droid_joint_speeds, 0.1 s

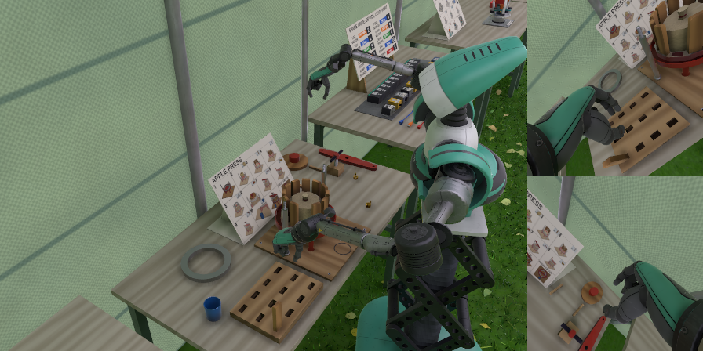R joints 41 86 -24 89 81 -68 10, 490 -535 393, 0 0 -100, 99 -14 0, 27, tips 16 18 124, 15 77 125, 6 43 74, -10 40 66, -21 39 59. L joints 100 75 -117 112 78 -35 11, 469 263 216, 0 0 -100, -86 52 0, 28, tips 15 -25 124, 23 -68 126, 6 -68 125, -10 -40 66, -21 -39 59. Torso joints 328. Base. Camera 257 1374 1309, 21 -80 -57, -97 -22 -4

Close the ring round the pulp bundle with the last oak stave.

[-0.03, 0.01, -0.02, 0.00, 0.01, 0.04, 0.00, 0.72, 0.000, 0.000, 0.000, 0.000, 0.000, 0.000, 0.000, 0.000, 0.000, 0.000, 0.000, 0.000, 0.000, 0.000, 0.000, 0.26, 0.15, -0.44, -0.47, 0.57, 0.23, -0.63, 0.71, 0.000, 0.000, 0.000, 0.000, 0.000, 0.000, 0.000, 0.000, 0.000, 0.000, 0.000, 0.000, 0.000, 0.000, 0.000, 0.012, 0.000, 0.000, 0.00]
